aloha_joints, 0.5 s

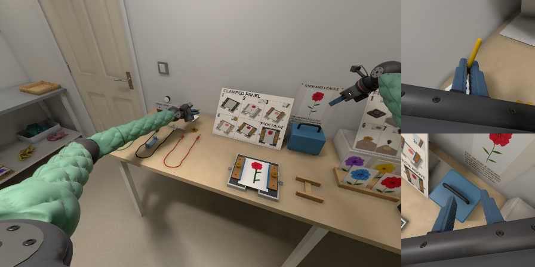R joints 69 25 -38 65 61 -80 149, 1097 -228 308, 47 38 -80, 77 -62 16, 40. L joints 53 51 -57 71 84 -13 115, 1063 497 105, 91 -29 -30, -42 -56 -71, 6. Torso joints 704. Base. Head 25 35. Camera 146 40 659, 74 35 -58, 42 -91 0
[0.932, 0.892, -1.000, 1.237, 1.462, -0.225, 2.013, 0.06, 1.210, 0.436, -0.669, 1.129, 1.072, -1.394, 2.599, 0.37, 0.704, 0.000, 0.000, 0.000, 0.437, 0.612]

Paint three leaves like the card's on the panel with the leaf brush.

[0.964, 0.924, -1.012, 1.294, 1.427, -0.274, 2.080, 0.00, 1.207, 0.438, -0.668, 1.133, 1.072, -1.393, 2.599, 0.37, 0.706, 0.000, 0.000, 0.000, 0.437, 0.612]
